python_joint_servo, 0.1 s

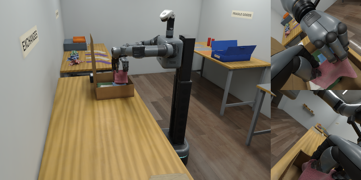R joints 31 67 -34 125 117 -58 -54, 420 -71 228, -5 34 -94, -14 93 34, 2, tips 13 31 124, 24 48 124, 6 51 127, -13 50 122. L joints 86 45 -83 107 94 -50 -3, 512 -58 227, -3 13 -99, -16 98 14, 2, tips 16 -34 124, 24 -51 125, 6 -53 126, -13 -47 121. Torso joints 722. Base. Camera 541 1792 860, -10 -91 -41, -99 10 1
right.servo_j([0.538, 1.175, -0.595, 2.190, 2.040, -1.010, -0.938])
right.gripper.move(0.002)
right.move_thumb(0.013, 0.031, 0.124)
right.move_index(0.024, 0.048, 0.124)
right.move_middle(0.006, 0.051, 0.127)
right.move_ring(-0.013, 0.050, 0.122)
left.servo_j([1.501, 0.794, -1.453, 1.862, 1.640, -0.869, -0.061])
left.gripper.move(0.002)
left.move_thumb(0.016, -0.034, 0.124)
left.move_index(0.024, -0.051, 0.125)
left.move_middle(0.006, -0.053, 0.126)
left.move_ring(-0.013, -0.047, 0.121)
torso.move(0.722)
base.move(0.000, 0.000, 0.000)

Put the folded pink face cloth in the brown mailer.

right.servo_j([0.477, 1.152, -0.587, 2.135, 2.074, -1.013, -1.044])
right.gripper.move(0.000)
right.move_thumb(0.021, 0.070, 0.107)
right.move_index(0.022, 0.027, 0.114)
right.move_middle(0.006, 0.037, 0.119)
right.move_ring(-0.013, 0.047, 0.120)
left.servo_j([1.492, 0.738, -1.482, 1.814, 1.607, -0.876, -0.052])
left.gripper.move(0.000)
left.move_thumb(0.021, -0.072, 0.106)
left.move_index(0.022, -0.028, 0.114)
left.move_middle(0.006, -0.038, 0.118)
